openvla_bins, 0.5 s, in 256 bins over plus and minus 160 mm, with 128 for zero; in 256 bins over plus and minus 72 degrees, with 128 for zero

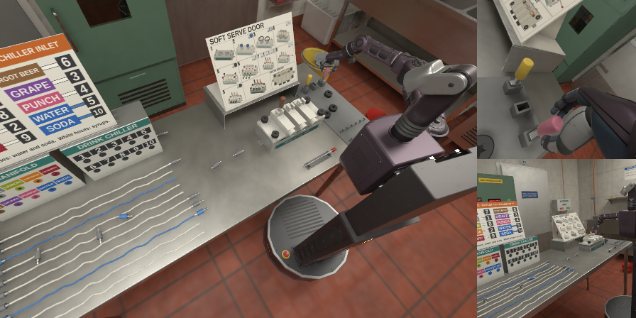R 467 -468 1211, -4 52 85, -88 -43 22, 34, tips 13 16 104, 20 63 106, 5 63 106, -8 33 55, -18 33 50. Base. Camera 1703, 4 -52 -86

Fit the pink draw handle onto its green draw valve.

128 128 128 128 128 128 60 128 135 129 128 119 128 128 120 128 128 128 128 128 128 128 128 128 128
